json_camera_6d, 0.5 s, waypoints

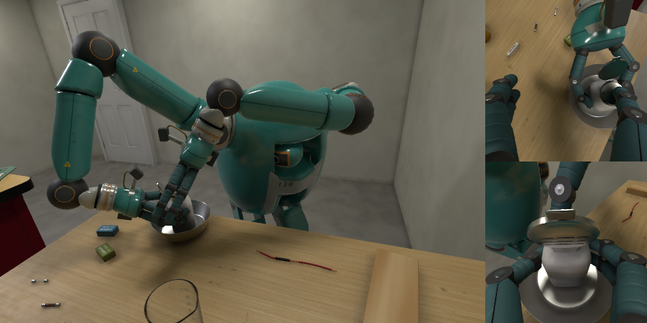R -153 114 626, 89 22 40, 33 33 -89, 49, tips 0 -33 145, 12 33 146, -12 34 146. L -148 77 536, -49 85 19, -8 -26 96, 126, tips 0 76 145, 12 -74 146, -12 -74 146. Camera 389, -8 -92 -38
{"right": {"position": [-0.153, 0.114, 0.626], "rotation": [0.323, -0.920, -0.220, 0.325, 0.327, -0.887], "gripper": 0.049, "thumb": [0.000, -0.033, 0.145], "index": [0.012, 0.033, 0.146], "middle": [-0.012, 0.034, 0.146]}, "left": {"position": [-0.148, 0.077, 0.536], "rotation": [-0.868, -0.456, -0.194, -0.079, -0.259, 0.963], "gripper": 0.126, "thumb": [0.000, 0.076, 0.145], "index": [0.012, -0.074, 0.146], "middle": [-0.012, -0.074, 0.146]}}

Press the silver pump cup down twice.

{"right": {"position": [-0.153, 0.113, 0.627], "rotation": [0.326, -0.919, -0.223, 0.316, 0.329, -0.890], "gripper": 0.035, "thumb": [0.000, -0.006, 0.136], "index": [0.012, 0.013, 0.141], "middle": [-0.012, 0.013, 0.141]}, "left": {"position": [-0.152, 0.103, 0.540], "rotation": [-0.869, -0.455, -0.192, -0.078, -0.258, 0.963], "gripper": 0.124, "thumb": [0.000, 0.074, 0.146], "index": [0.012, -0.074, 0.146], "middle": [-0.012, -0.074, 0.146]}}
